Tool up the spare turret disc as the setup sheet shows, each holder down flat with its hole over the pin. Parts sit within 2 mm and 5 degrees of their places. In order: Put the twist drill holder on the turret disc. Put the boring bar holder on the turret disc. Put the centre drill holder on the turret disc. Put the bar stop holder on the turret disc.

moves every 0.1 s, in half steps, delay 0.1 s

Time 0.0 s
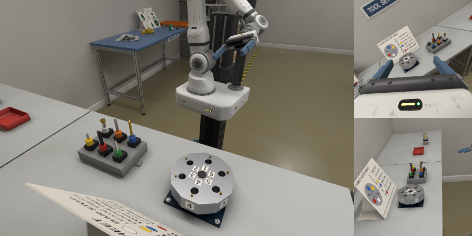C535 R545553430437529428436533569110e518481514

hold
R494500497
R485498490500502500497
R466498480499506496500
R447500471496512487497
R430504468490520479500
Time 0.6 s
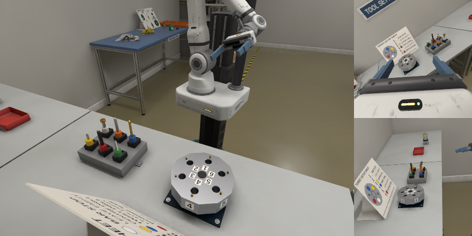C535 R540552427436531430439535571104e518481516

R424506468486530469497
R430508471483538463500
R439506475481542463495
R448506478479544464500
R454506481478544466495
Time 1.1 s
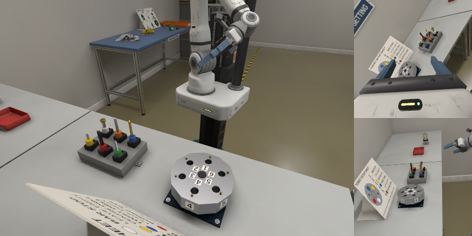C535 R522554420427542447477558578096e523481520

R455506482476546467500
R456508484475546466495
R458508483475548469500
R458508483473548470494
R458508483472550474500
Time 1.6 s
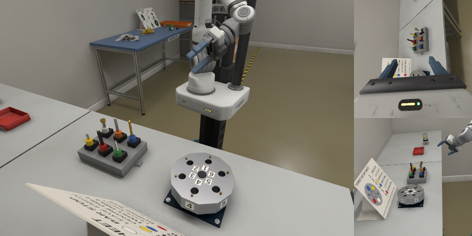C535 R510556415423556469528574561082e529480513

R459508484472550474495
R461510483471552476500
R461510483469552477495
R461510483471552478500
R461510483471554481495
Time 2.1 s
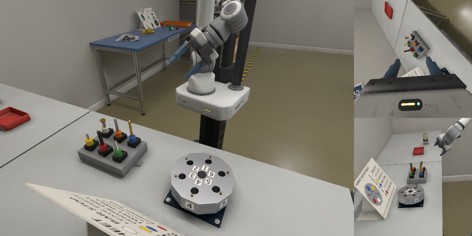C535 R499559410427567488565574517070e533480503

R461512483471556481500
R462512481469556483496
R462512481469556485500
R462514481469558485497
R462516481470558487500
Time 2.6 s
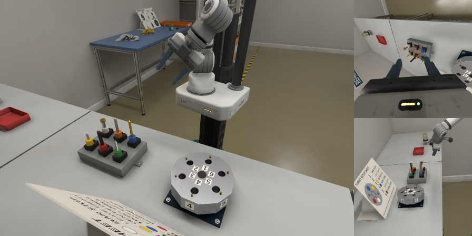C535 R488563406437577504570559461058e532481490

R462516481469558488497
R465516481470560490500
R465516481470562490500
R463520480470562493500
R463522480470562493500
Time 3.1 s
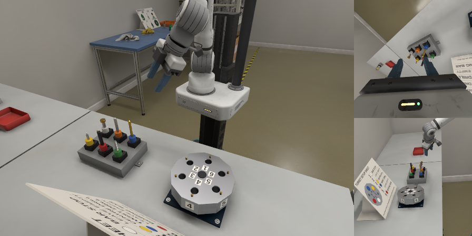C535 R480567401449585513543538418055e527483479

R465524478472562494500
R462526478472564494500
R458534477472564497500
R451544473472564497500
R449562468477556497500
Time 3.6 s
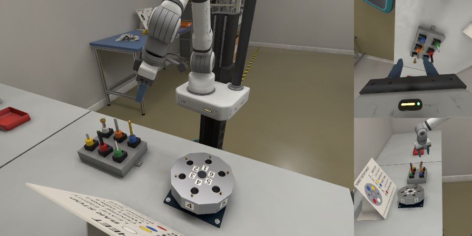C535 R468575395464592516483510402055e520487469

R449580468483542497500
R458592474489526500500
R472598486
R487590493
R496572499
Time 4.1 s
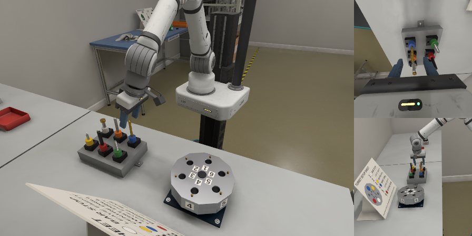C535 R457598388469594515456500410055e510496455

R500546500
R500524500
R500510500
hold
hold
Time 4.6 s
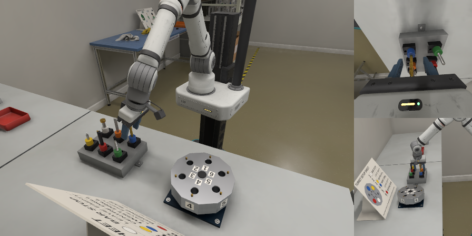C535 R457607388469594515457500410055e508500450

R501500501500500500493
R503508503
R501518504499500499487
R501530504
R500536503500502500491
R501532501
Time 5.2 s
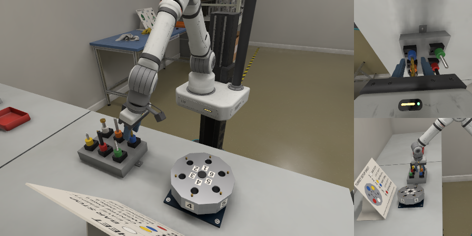C535 R457611389470594514457500410042e507500449

R500520500
R501510501
hold
R500500500
R500498500500500500464
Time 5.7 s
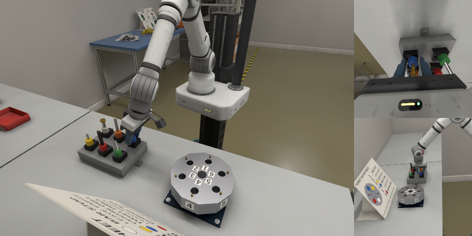C535 R458616389469594515456500410036e506502447

hold
hold
hold
hold
hold
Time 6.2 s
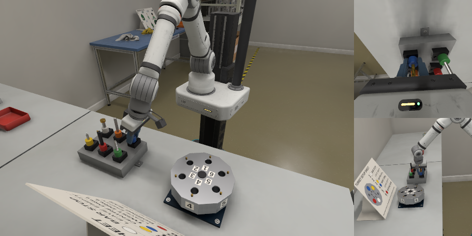C535 R458616389469594515456500410024e506502447

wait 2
R500488500
R500476500
R499456501
R500440503
R501424501
R504414499500498500500
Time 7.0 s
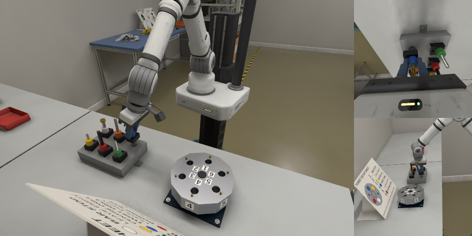C535 R457608389470594515456500410024e508499450

R509418492500494500500
R516430482500488500500
R529448464500472500500
R540464450500454500500
R543478450501440501500
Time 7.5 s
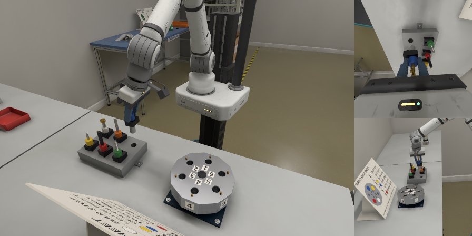C535 R460590386469594513462500407024e512494457

R537486455500436500500
R532490461500436500500
R529490464500436500500
R530492465500436500500
R530494465499436501500
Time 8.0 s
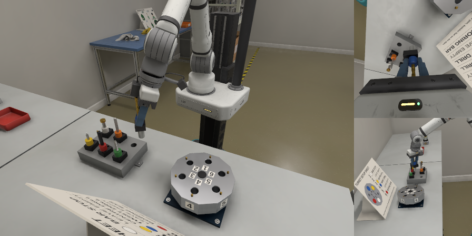C535 R470586374467594494517500401024e517492458

R532494466499436501500
R533494465500436500500
R533494465500434500500
R533496465500434500500
R533496468500436500500
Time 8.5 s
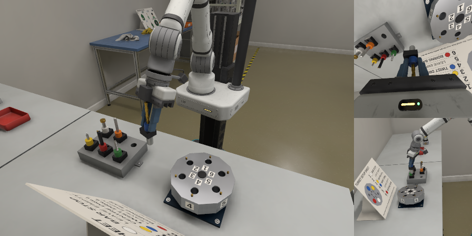C535 R479585363477594475574500433024e518491460

R533496468500436500500
R533496468500436500500
R534496469499434501500
R534498469499434501500
R534498469500434500500
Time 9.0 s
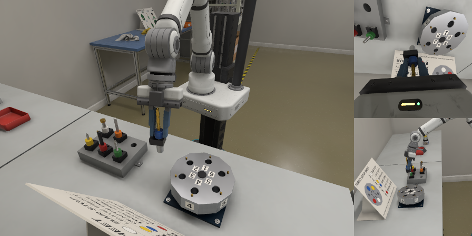C535 R488585354495594466599500486024e517493457

R536498471500436500500
R534498472500436500500
R534498472500434500500
R534500472500434500500
R536504471499436499500
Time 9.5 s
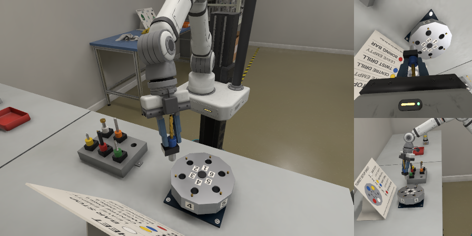C535 R497585346516594469590500544024e515499448

R539506468499436499500
R546514458500438500500
R550526451499442501500
R541538462499462501500
R520542480499484499500
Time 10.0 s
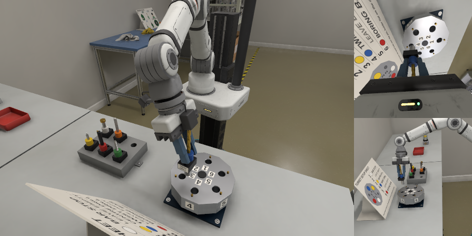C535 R508588336530594483551499586024e514512434

R506530494499496499500
R500516500
hold
hold
hold
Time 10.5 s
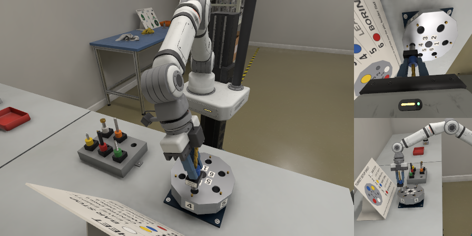C535 R511596333532594485544500590024e514516430

R500498500
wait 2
R500504500
R501514499503500500500
R503520500
R501522499
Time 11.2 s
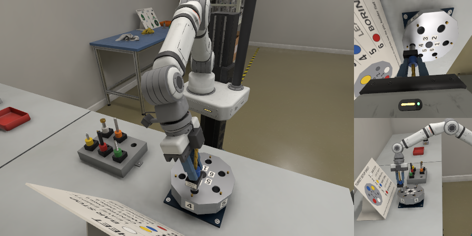C535 R511597333532594485544499590024e514517429

R500522500
R500524500
R500524500
R500518500
R500516500
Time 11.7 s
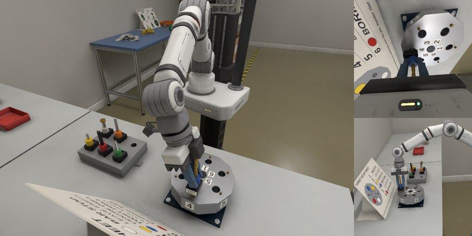C535 R511604333532594486544498590024e514519427

R500512500
R500510500
R500508500
R500506500
hold
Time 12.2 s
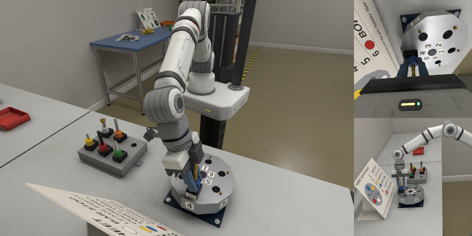C535 R511608333532594486544499590024e514521426

hold
R500506500500500500512
hold
hold
hold
hold
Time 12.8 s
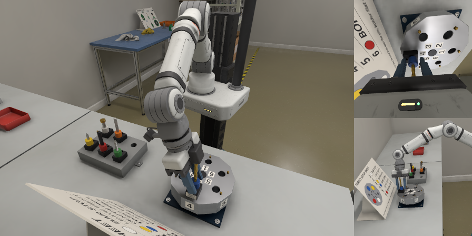C535 R511608333532594486544499590036e514520426

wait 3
R500494500501500501510
R500480500
R500454500500502500500
R500430503
R496410504500506500500
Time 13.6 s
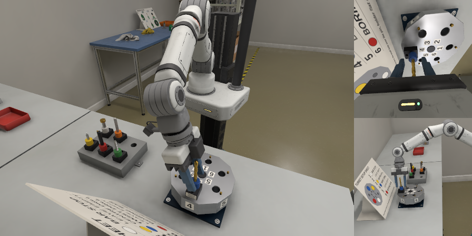C535 R511603333531594486545499589046e514519427

R491398506500510500500
R486392508500516500500
R477394514500520500500
R464406521500524500500
R449422531500528500500
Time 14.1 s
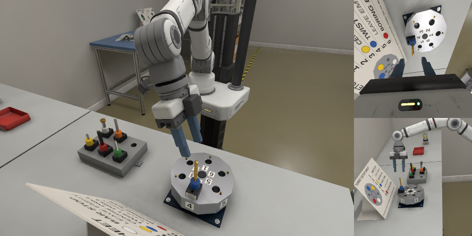C535 R508577334529594482555499584046e514511435

R430452540500530500500
R416480548500530500500
R409496553501532499500
R406500555500532500500
R405502557500532500500
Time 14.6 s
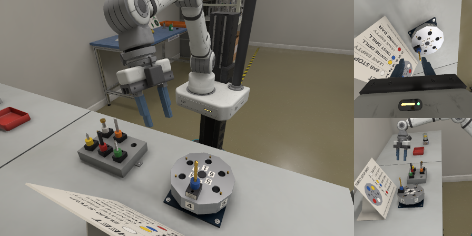C535 R489566345523594475575499566046e510501447

R405502557500532500500
R403502555501532501500
R405502557501532501500
R405502557501532501500
R406502555500532500500
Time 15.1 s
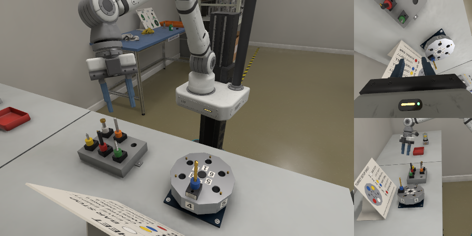C535 R461566362514594469593499538046e503497457

R410512551500532500500
R416524548501530501500
R432552539501530501500
R449580531500528500500
R466600519500524500500
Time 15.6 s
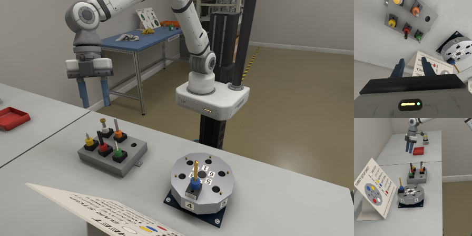C535 R440575375505594466599499510046e497496463

R476606512501520501500
R486608505500516503500
R493606504499510501500
R496588504500506500500
R497564503
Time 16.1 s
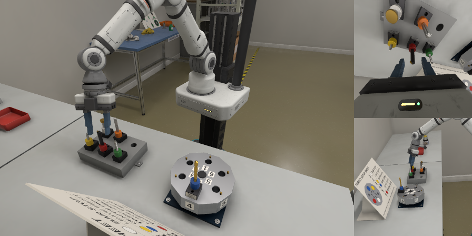C535 R435600377499594466600499496046e491501459

R500536500
R500516500
R500506500
hold
hold
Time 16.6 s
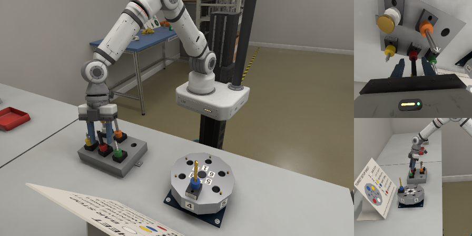C535 R435610378499594466600499495046e488504456

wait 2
R501504499500500500497
R503512497500500500493
R501520496500502500500
R500524497500502500497
R500520500
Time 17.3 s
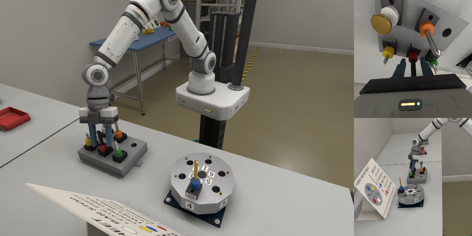C535 R435613377499594466600499494036e488505455

R500514500
hold
hold
R501498501500500500464
hold
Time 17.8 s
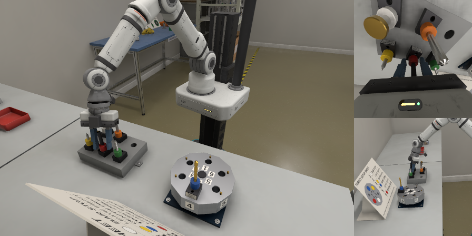C535 R435616377499594466600499494032e487507454

hold
hold
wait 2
R500488500
R500474500
R500454500
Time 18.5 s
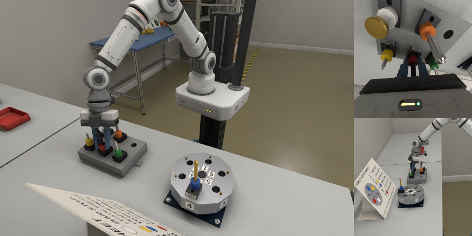C535 R435614377499594467600499494024e487506454

R501436501
R506418500499502501500
R511404497500504500500
R528398492500508500500
R548402486500514500500
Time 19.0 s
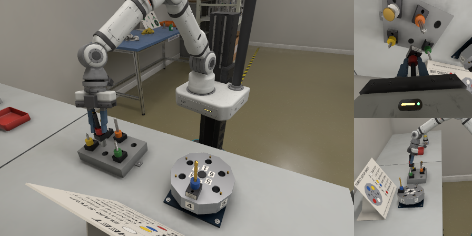C535 R436598377498594466600499492024e492500459

R570418480500520500500
R587436474500526500500
R597458470500530500500
R601472469500532500500
R604484469500532500500
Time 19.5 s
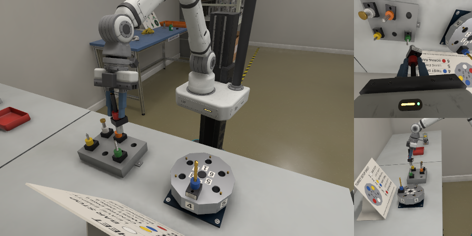C535 R457578370490594468595500470024e507492464

R605494467499532499500
R605500467499534499500
R605506467500534500500
R605510467500532500500
R605512467499532499500
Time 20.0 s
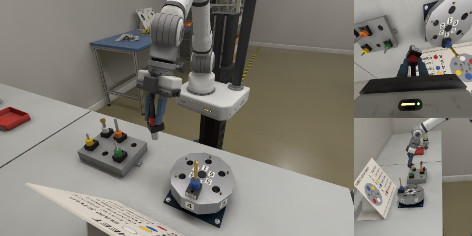C535 R485578361480594473582501443024e519490462

R605514470500532497500
R605516470500532497500
R604518469499530499500
R604522469500526500500
R604530469500520500500
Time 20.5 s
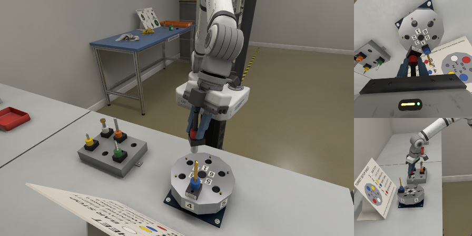C535 R510582353474594479564500423024e530494453

R597540470499512499500
R568546481499506499500
R534546492
R511534497
R503516500
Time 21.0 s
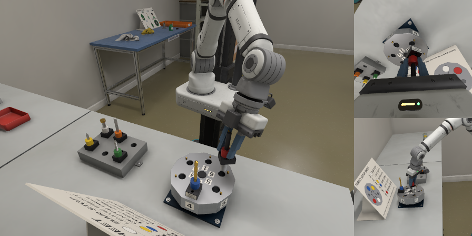C535 R531594346472594482556500417024e539501443

hold
R499498501
hold
R500498500
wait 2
R499504501
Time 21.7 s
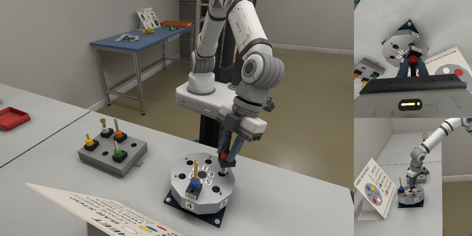C535 R531596346473594482556500417024e539502442

R497512503
R497518503
R499520501
R500522503
R500524500
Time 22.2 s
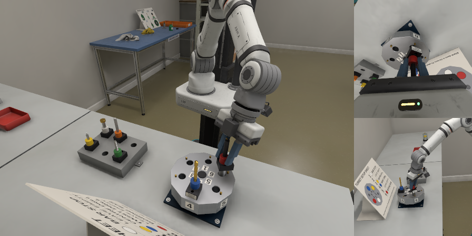C535 R530600347472594482556500417024e539503441

R500522500
R500518500
R501514501
R500510500
R500508500
